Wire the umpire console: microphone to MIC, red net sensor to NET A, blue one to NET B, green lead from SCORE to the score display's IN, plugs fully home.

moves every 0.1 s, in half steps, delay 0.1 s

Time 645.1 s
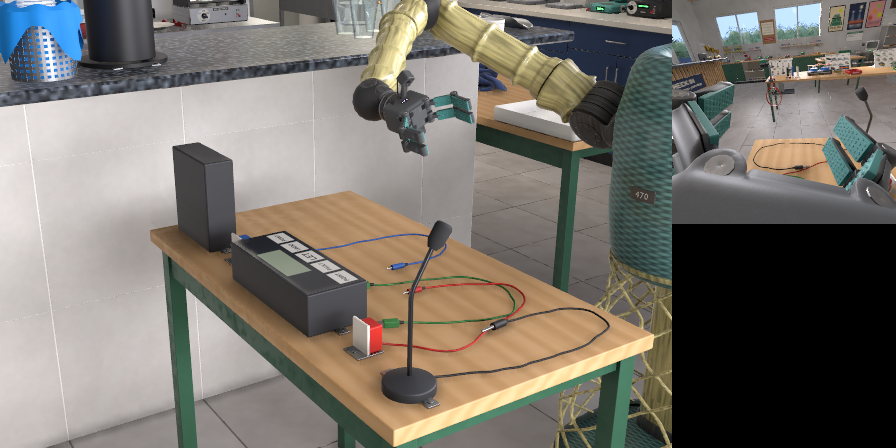C520 R552599652559507419423537448112e553559809

hold
R501500498
R502502494
R503504486502502501500
R502508477506506502500
R502512471508508503500e495494483
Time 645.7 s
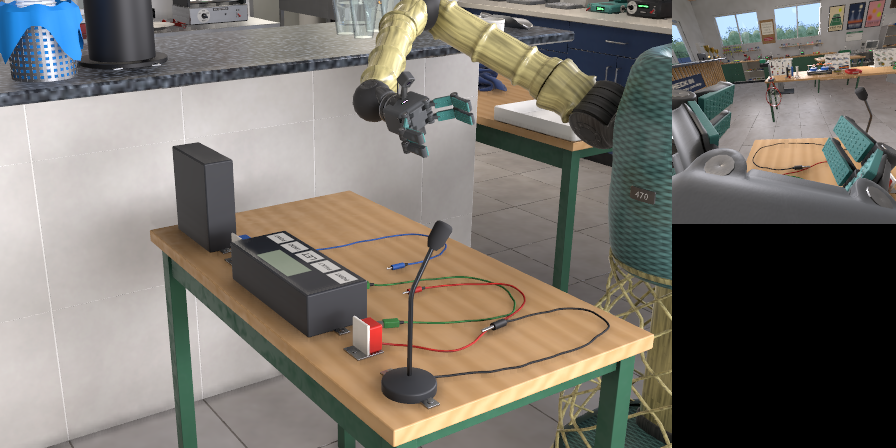C520 R552600650558508419423538449112e553558806

R503514463507508505500e491498478
R501520456507510505500e489494471
R502524448509512503500e487490464
R504526442511514504500e487490459
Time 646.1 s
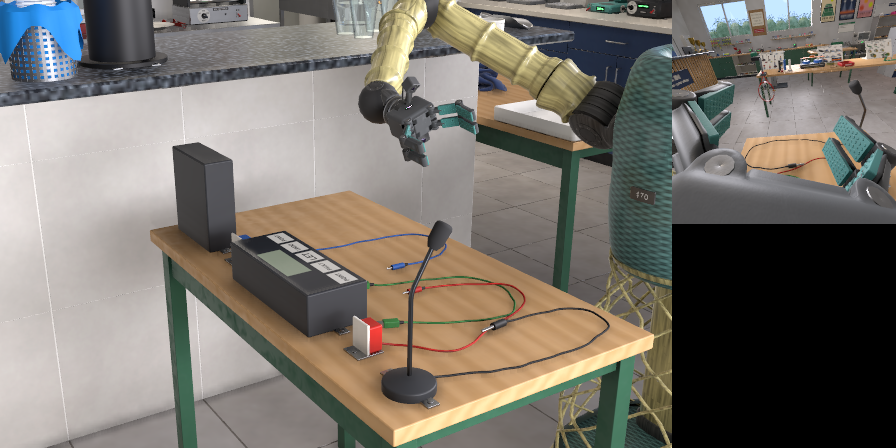C520 R552604642552514416419538456112e550556800

R505532438513516507500e486490455
R507534432513518507500e486492450
R508540429514518507500e484492443
R511542427514520509500e483494439
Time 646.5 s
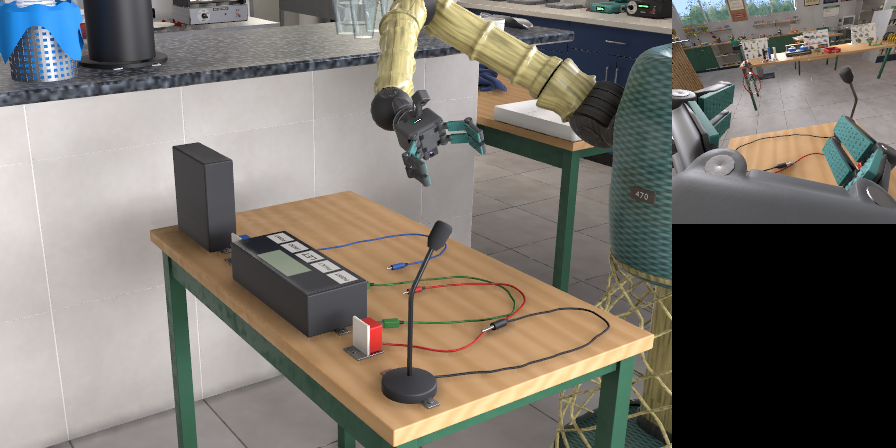C520 R554611628542524412413538469112e547554788

R513544426514520509500e483496435
R516548425514522509500
R520550424514522509500
R525552428514522509500
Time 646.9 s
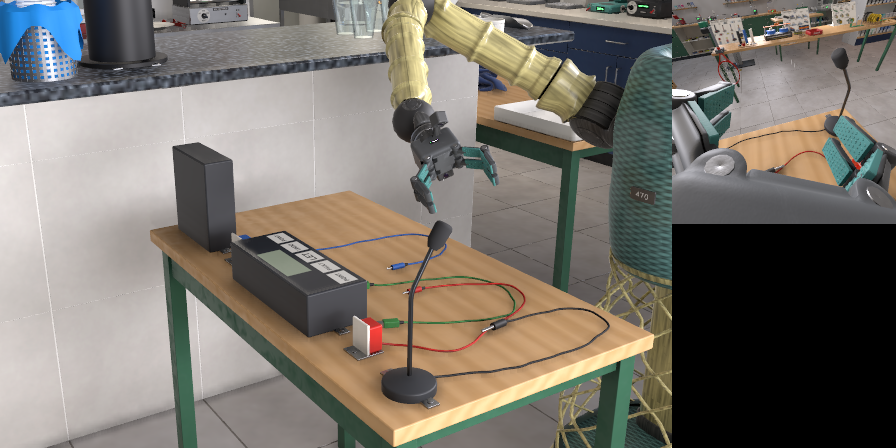C520 R556621612527536411407535486112e543554773

R529552430513522511500
R532552433513522511500
R535550436511524510500e484520414
R540548440511524510500e486524412
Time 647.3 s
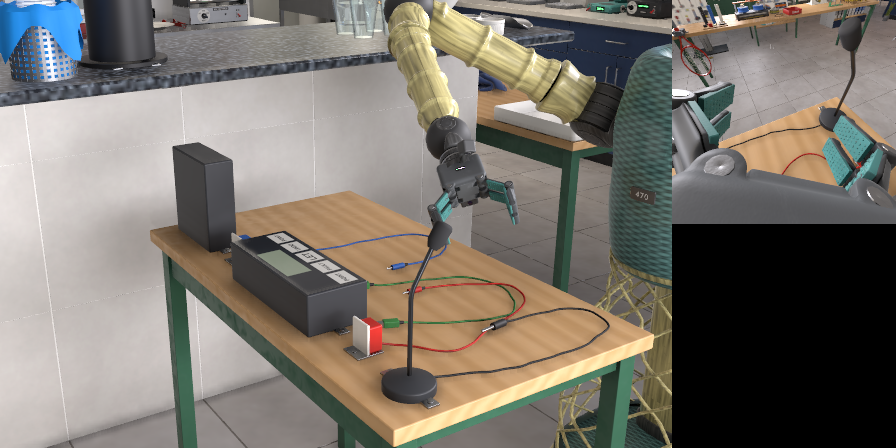C520 R563632597510546412404528504112e540556754

R545546446511522510500e489528411
R547546451509520510500e492532410
R550542456509520512500e493534413
R553540464507520511500e497538414
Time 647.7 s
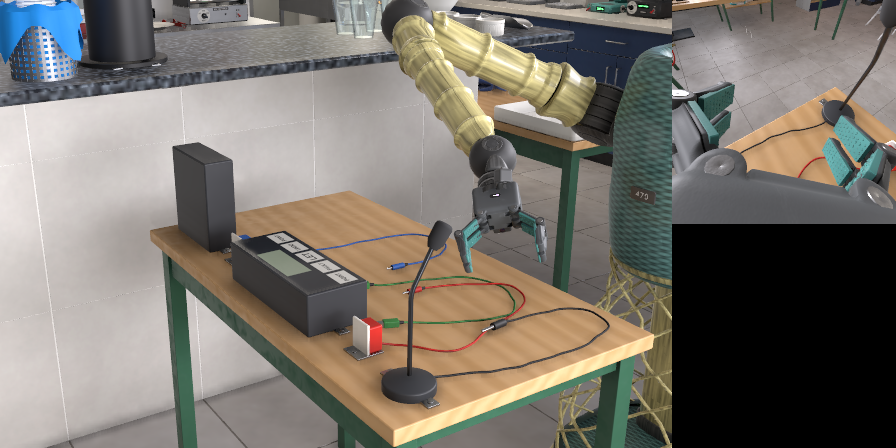C520 R571641586495552415404521519112e539561740

R556536469507520509500e500540415
R556530475506520508500e503540418
R556524480506518508500e505542421
R557522484506518508500e505544425
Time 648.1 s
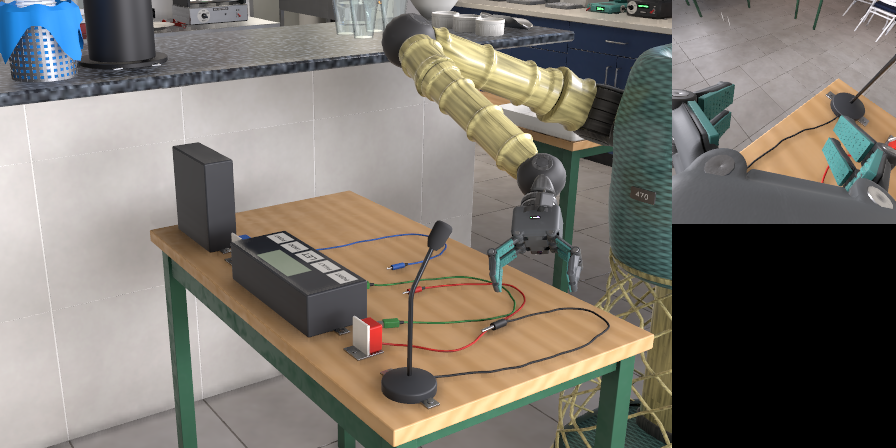C520 R584649579477556421407512536112e539571717

R555520490504516508500e508544431
R553516493504516506500e511540434
R550510497504514506500e514538437
R547508500502514505500e514536443
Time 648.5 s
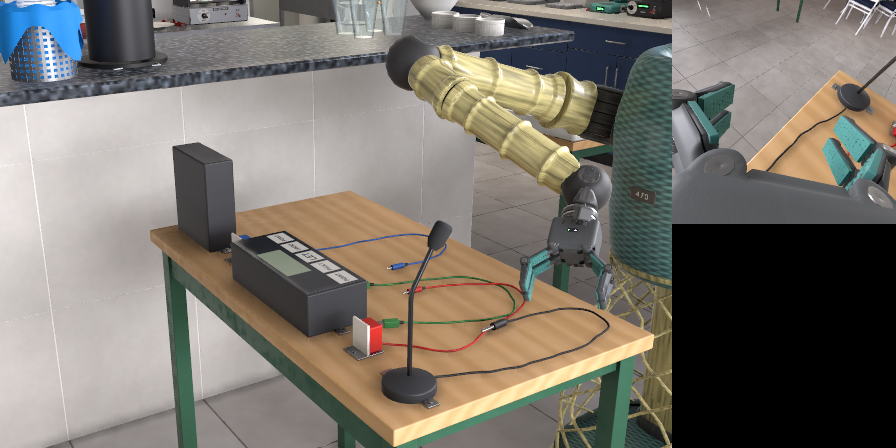C520 R596653577465558426412506547112e541580703

R542506500502512505500e514536450
R538504501502510505500e514532454
R535504504501510504500e512528460
R532500505501508503500e512524466
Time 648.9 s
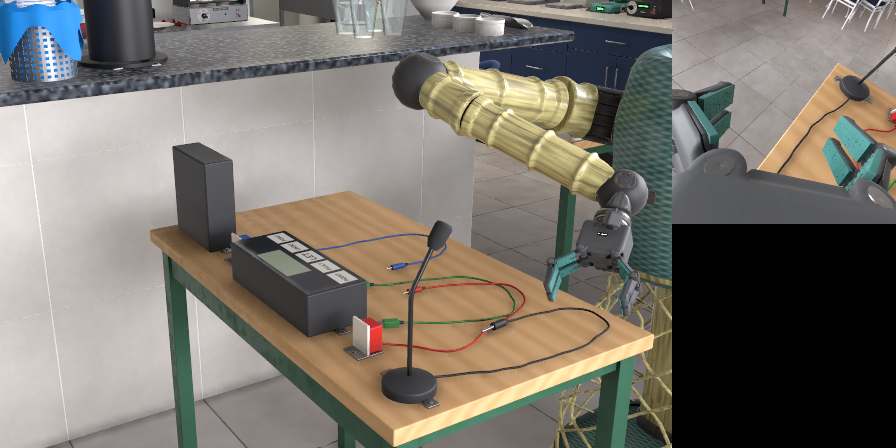C520 R605654577457558431416502555112e544586693

R526502505501508503500e510520472
R520500505501506503500e508520477
R514500503501504503500e506514483
R509500503e503510491
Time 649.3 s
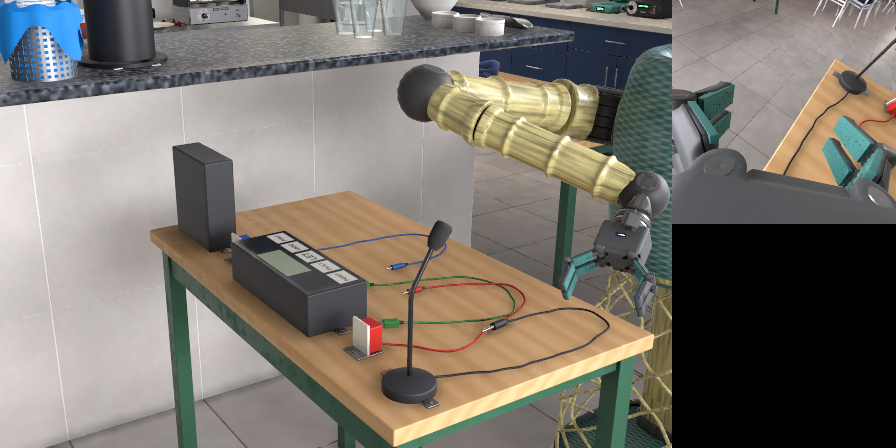C520 R610654578452558434419500559112e545590688

R506500502500502500500e505502493
Re501500498
hold
hold
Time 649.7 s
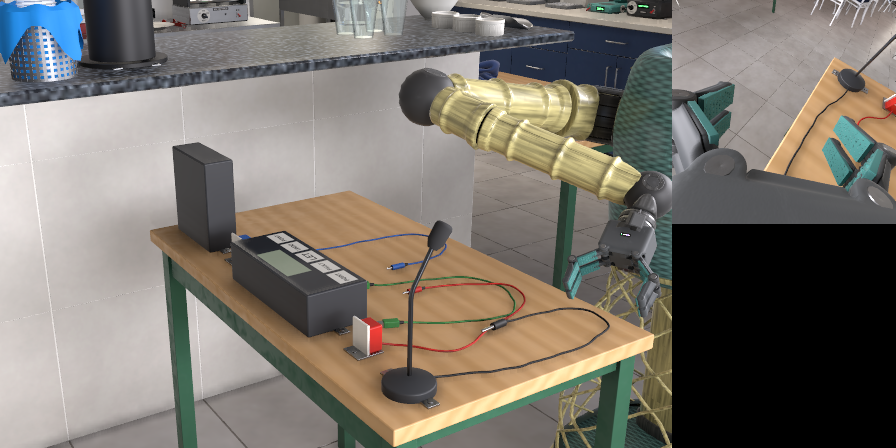C520 R611654579451558434420500560112e546591688

hold
B499500497
B495500486
R502498501 B489500468
R501496504 B483501452
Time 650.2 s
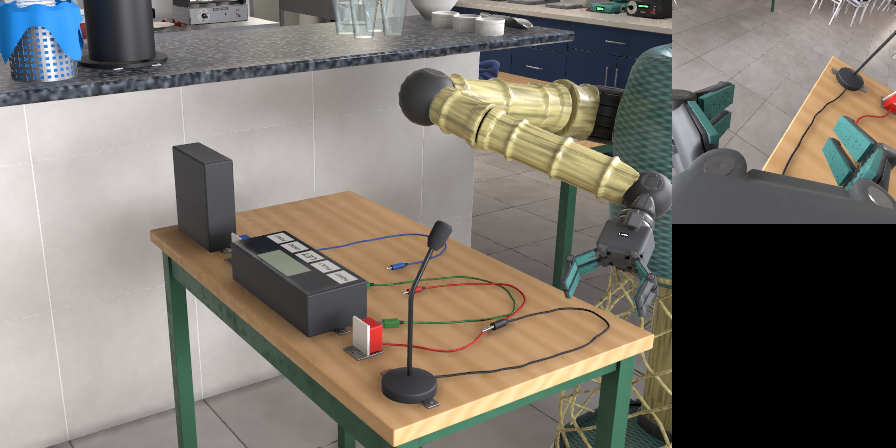C520 R608655582449558436422500562112e547591696

B479501442
B478501439
R500500500 B479501442
B482501450
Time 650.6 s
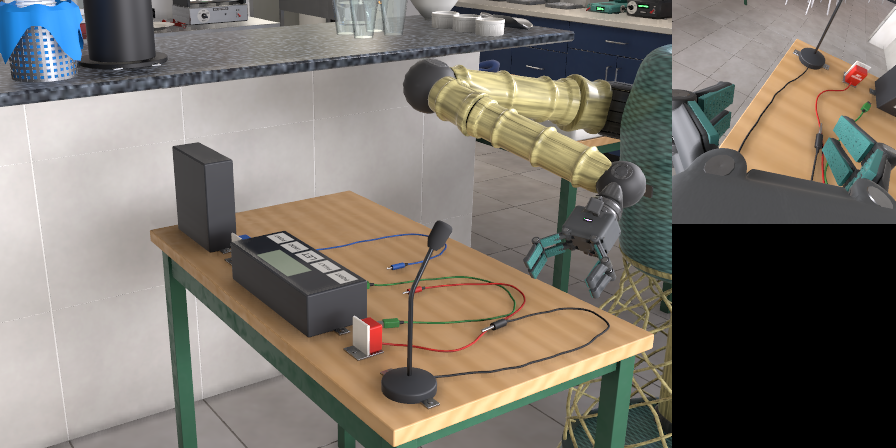C520 R594654605439558445433500574112e553591729

B487500465
R502500496 B493500484
R502502492
hold
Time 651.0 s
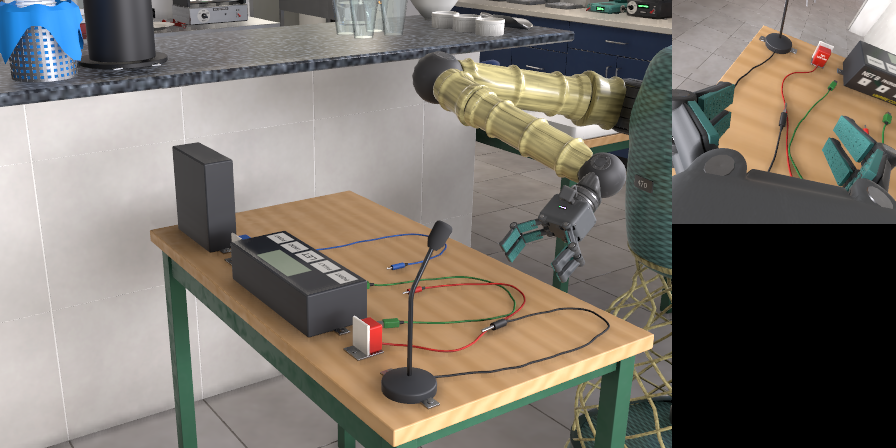C520 R589654617435557450440501580112e557591740

hold
hold
R488518497496500506460
R476538493491500512460
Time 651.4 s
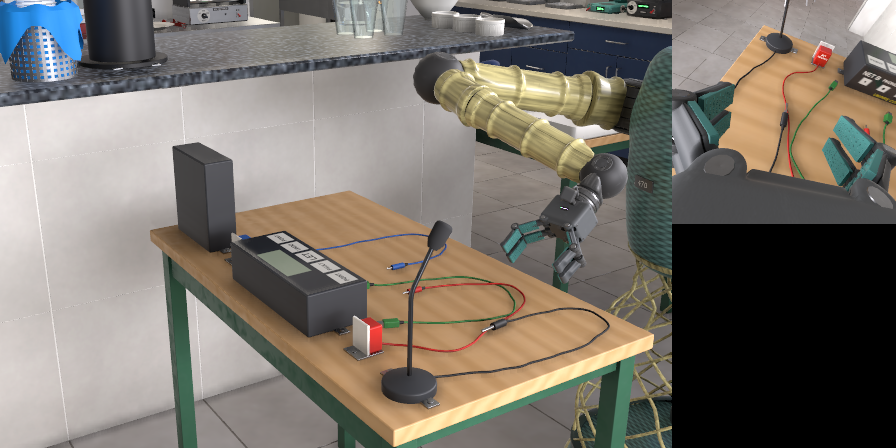C520 R589654617435557450440500580112e557592739

R466556492487500517460
R462562492485500519460
R468556494489500515463
R478544497493500512500
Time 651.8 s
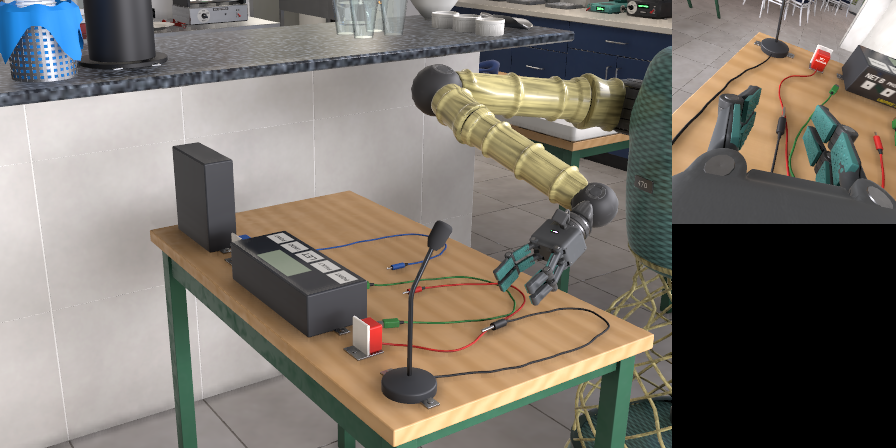C520 R581667615428544446440500580047e556601738

R486534497
R492532496498500502500
R490528495
R490524495
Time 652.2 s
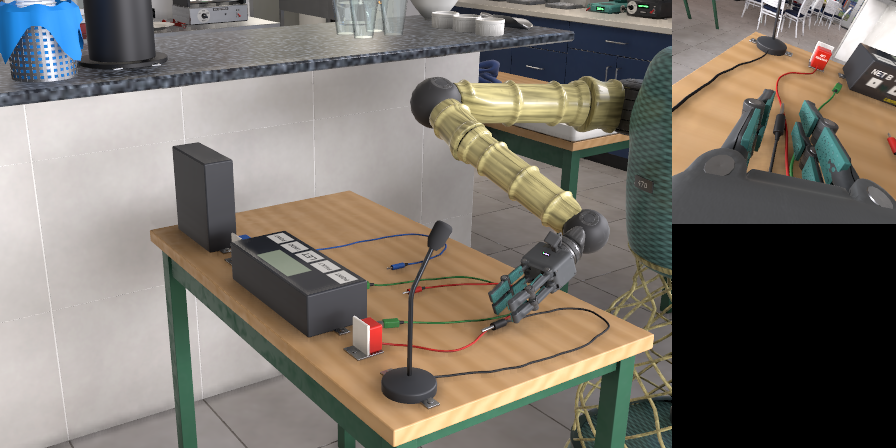C520 R578674614427540445440500580034e556606737

R494514498
R498504498
hold
hold
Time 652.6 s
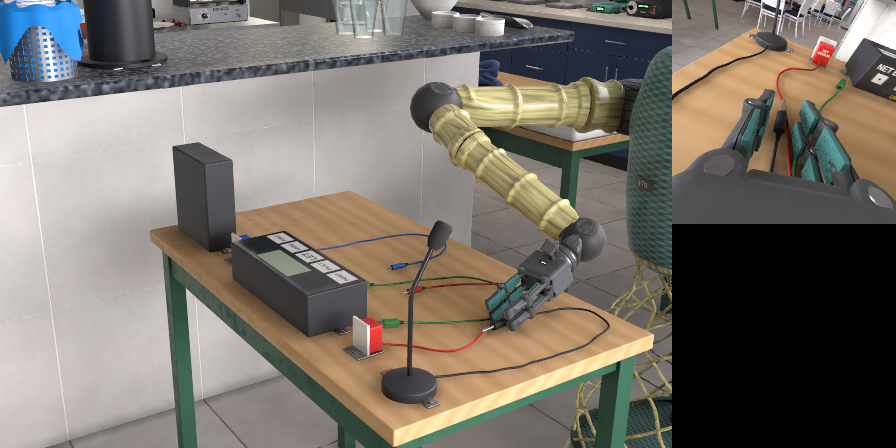C520 R577676614427540445440500580034e556607737

R498496498
R498490498
R500490500
hold
hold
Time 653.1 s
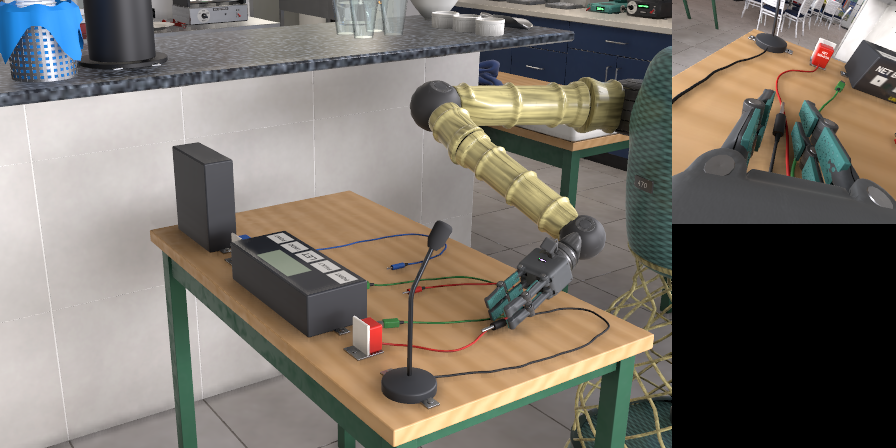C520 R577675614427540445440500580034e556606737

hold
R500498500500500500466
hold
hold
hold
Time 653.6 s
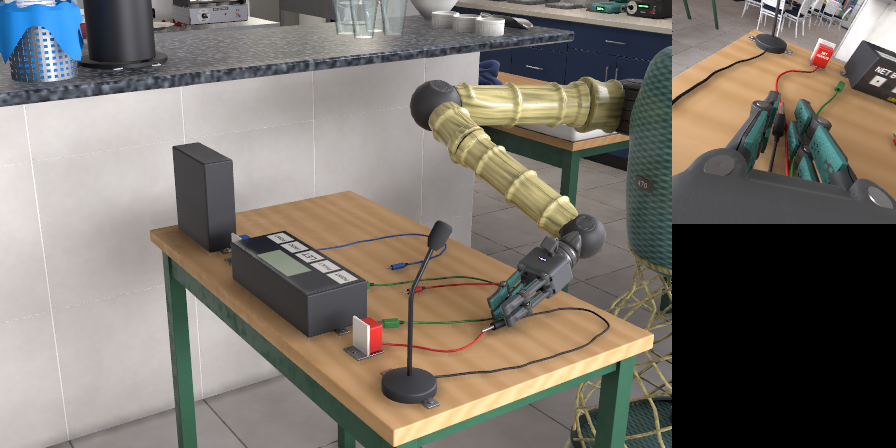C520 R577675614427540445440500580014e555606737

hold
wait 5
R498486502
R496462506
R487438513502502498500
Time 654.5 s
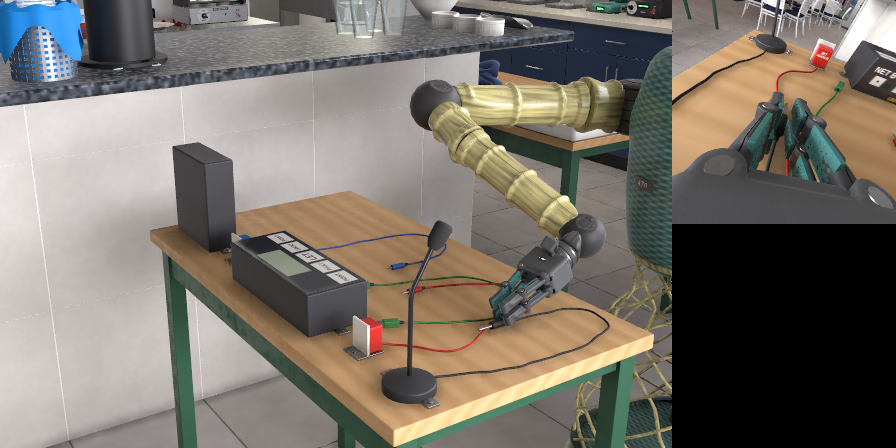C520 R577674614427540445440500580014e555605738

R474422527504502496500
R458432542507502490500e494440572
R439458561511502483500e493448596
R428482570515502479500e492462610
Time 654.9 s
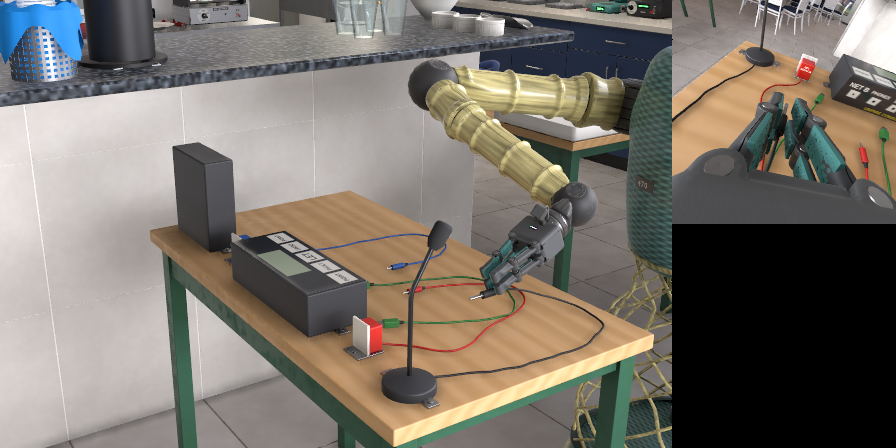C520 R570659621428546448441500581014e554592754

R424494574515502479500
R424496574511504485500
R426496574507504490500
R424496576504504494500
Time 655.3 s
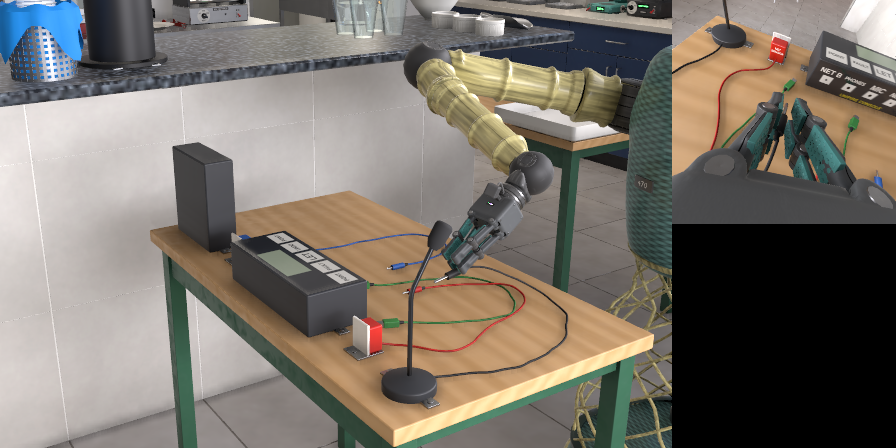C520 R555657635434559453442500582014e554589771

R424496578502504500500
R424496576498504504500
R424496574494504508500
R422496572491504512500
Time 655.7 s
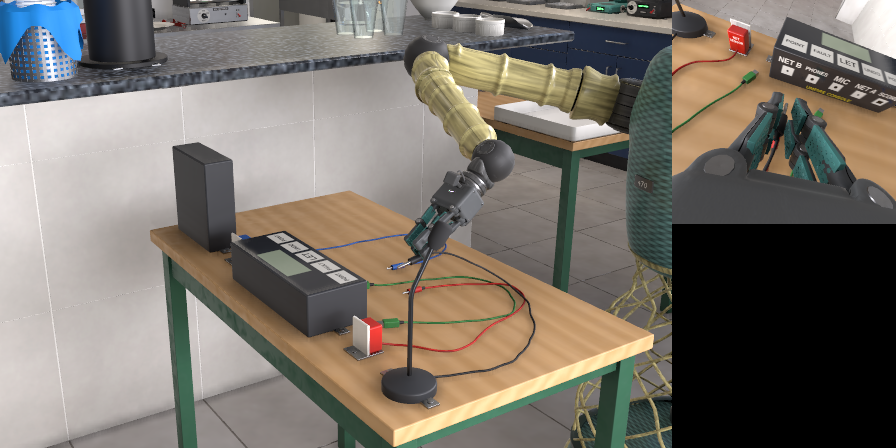C520 R536656654433559456445500583014e556589796

R422500570491504516500
R429512554491504518500
R438532531491502518500
R450544507491502516500
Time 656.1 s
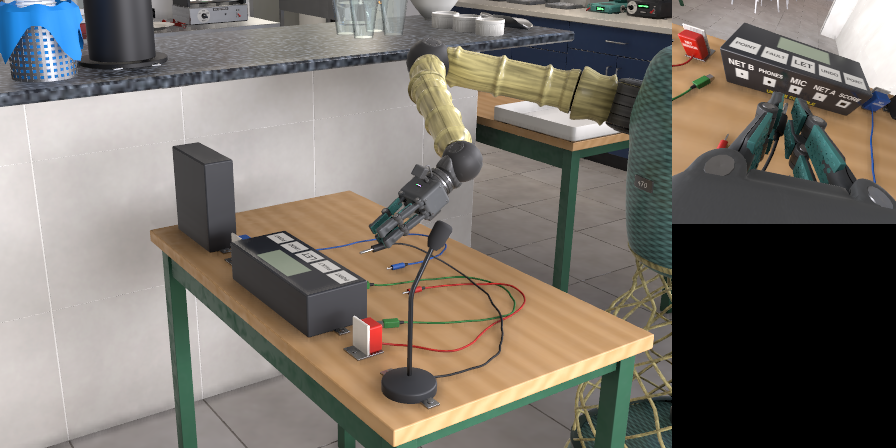C520 R520658667426548454447500585014e558596809

R463548490493500514500
R479534487495500510500
R494516492
hold
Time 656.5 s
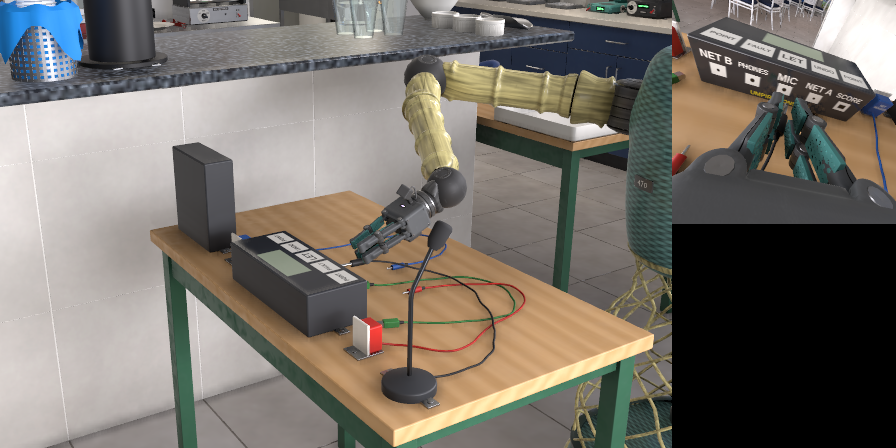C520 R513666666422540452447499585014e557604808

R502498496
hold
R494500494500496500500
R483500489500490500500
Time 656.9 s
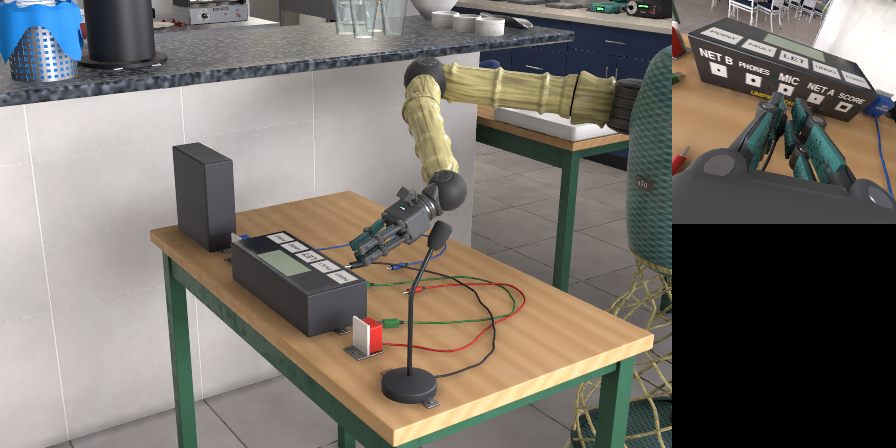C520 R513666665422540452447499585014e557604808

R477502487500488500500
R479502487500490500500
R483500487
R485498487
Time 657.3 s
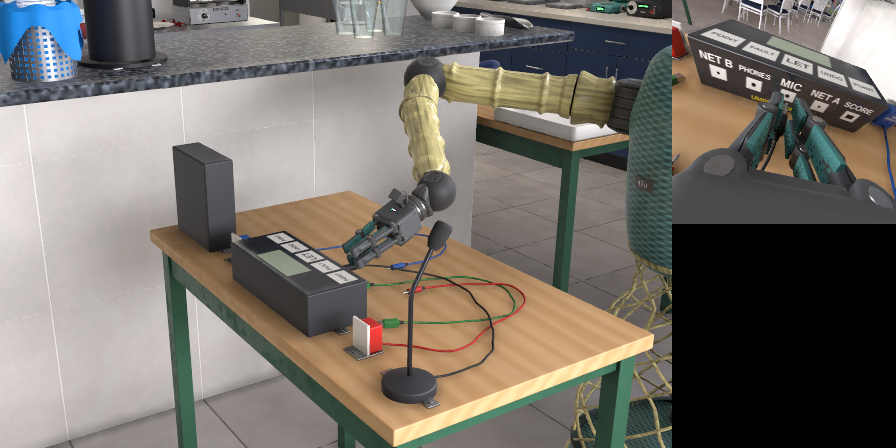C520 R508667663426540446441499581014e557604807

R483498489
R482500491
R488500493
hold
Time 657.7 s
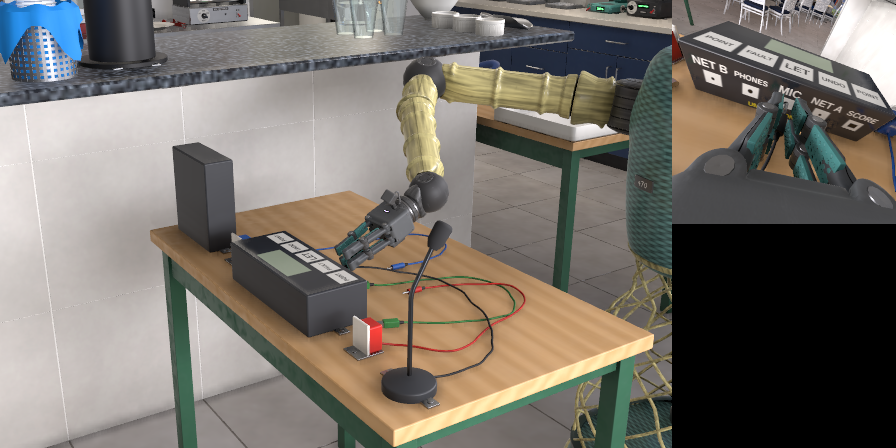C520 R505667660426540446441499581014e556604805

hold
R500498498
hold
R496498496
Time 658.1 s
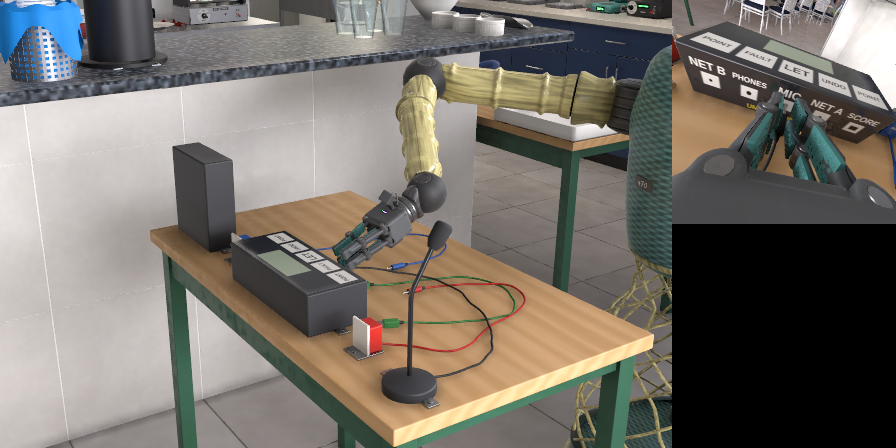C520 R504667660426540446441499581014e556604805

R488500491
R483500487
R479500485
R477500485
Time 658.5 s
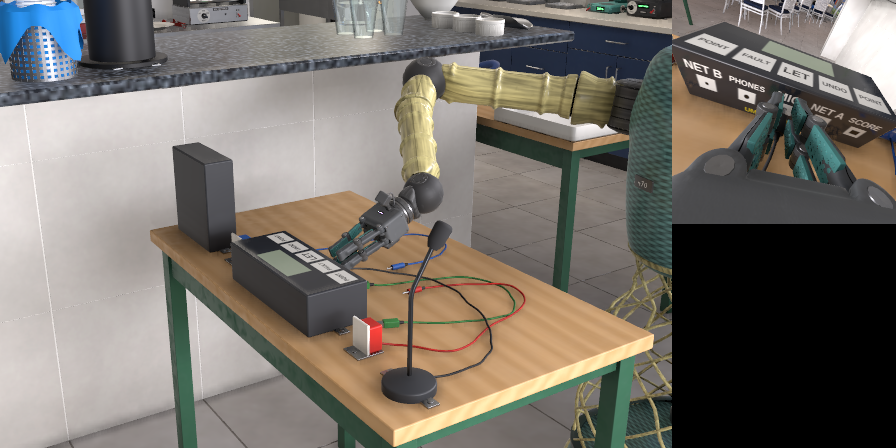C520 R501667658426541447441499581014e555604802

R475498485
R473500482
hold
hold
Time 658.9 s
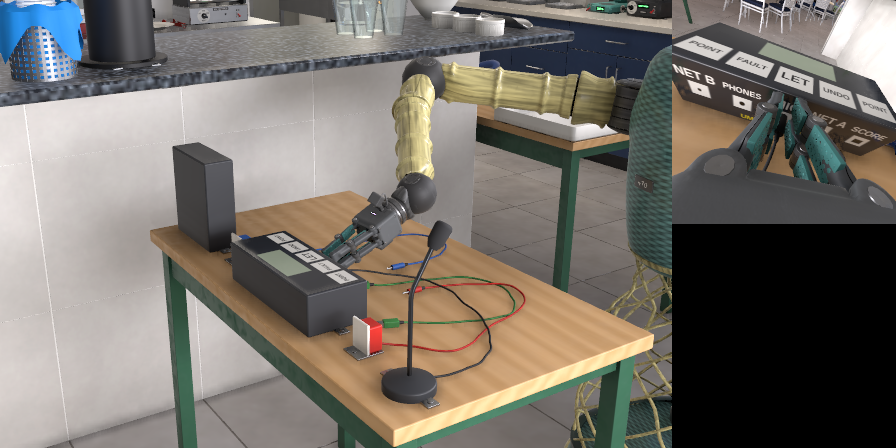C520 R499667657426542447441499581014e555603800

R496500496
R500500500
R502500500
hold
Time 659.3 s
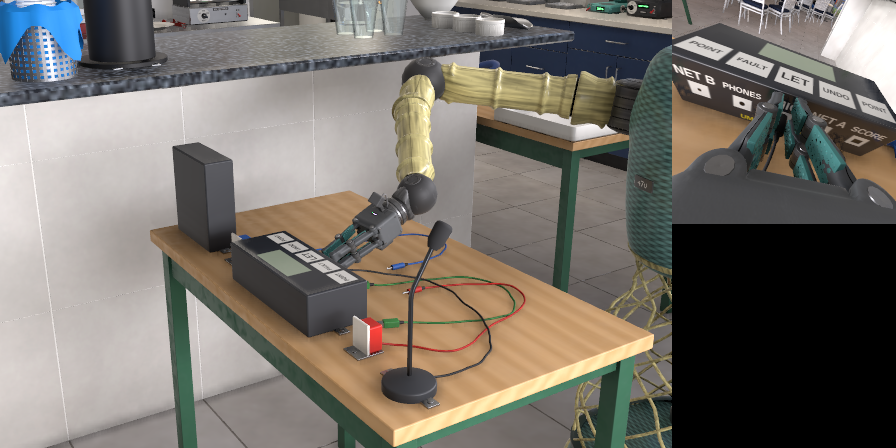C520 R499667657426540446441499581014e555604801

R500500500
hold
R500500500500500500532
hold
hold
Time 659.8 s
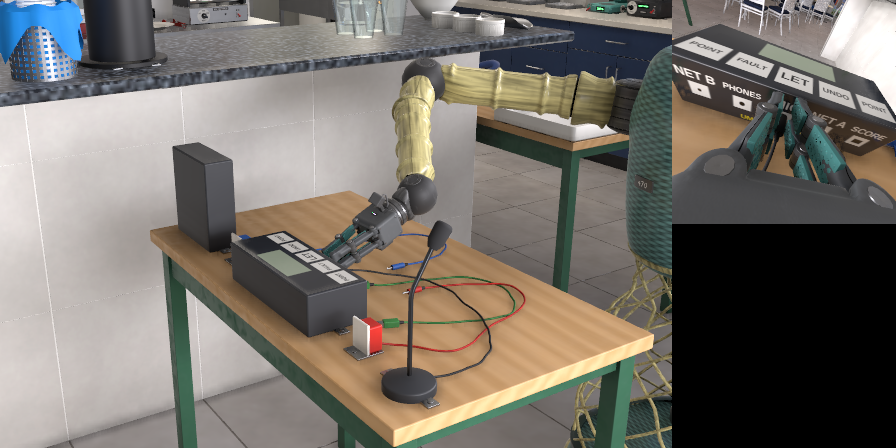C520 R499667657426540446441499581028e555604801

hold
hold
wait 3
R512476503500498500500
R526452509
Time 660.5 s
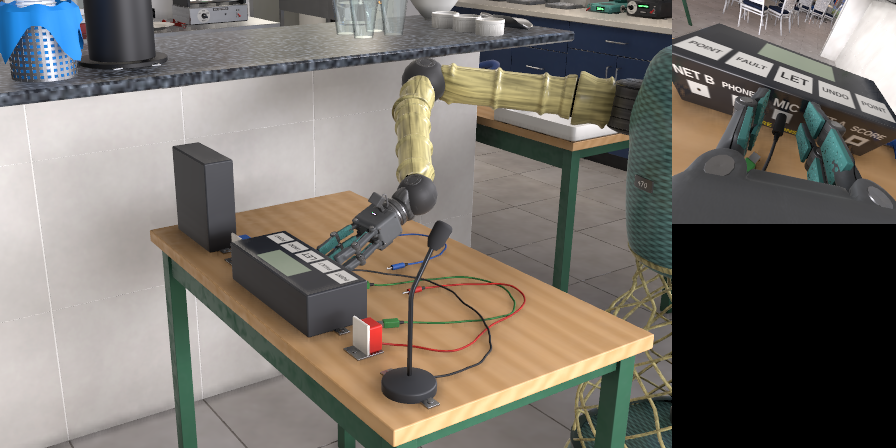C520 R499667657426540446441499581046e555603802

R547438513504502494500
R570446510509506486500
R590468501513508481500e507442488
R603492494515508477500
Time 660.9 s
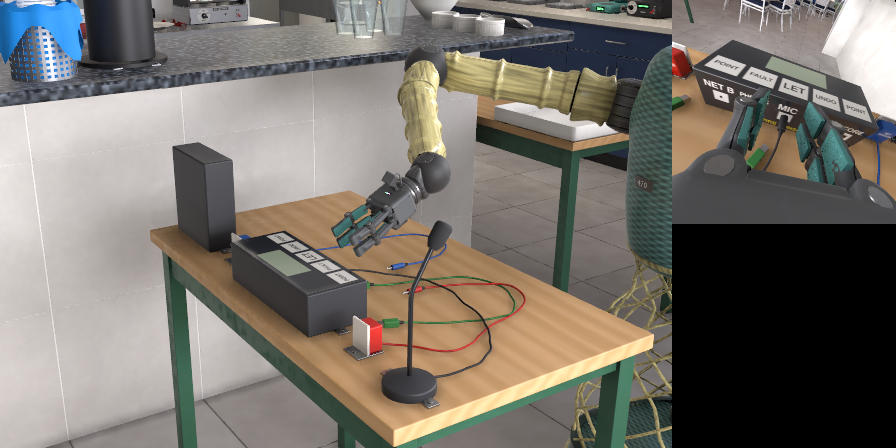C520 R511655659427547449443500582046e557591803

R607502492511510481500
R609502492507510488500
R609504492504510496500
R605506490500510502500
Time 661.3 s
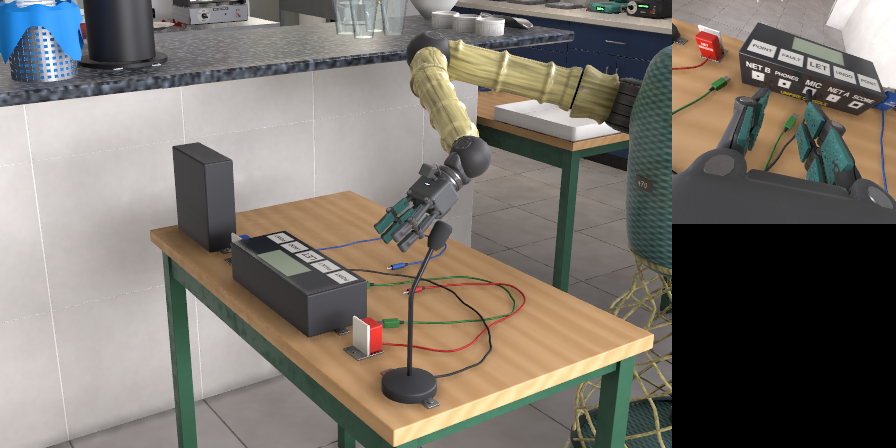C520 R534655658430558457448501586046e557585795

R591520485495510510500
R571536484493510516500
R529546484493506514500
R491544487495502510500
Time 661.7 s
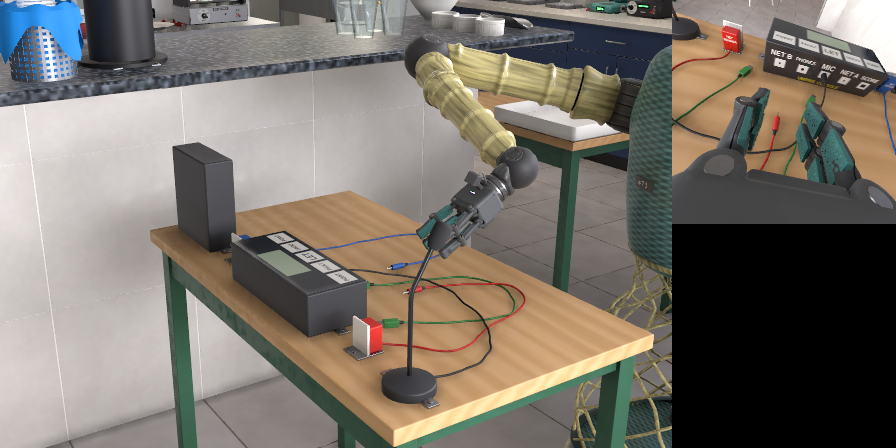C520 R551660655423550460454500589046e554591783

R484526495
hold
R502500498
hold
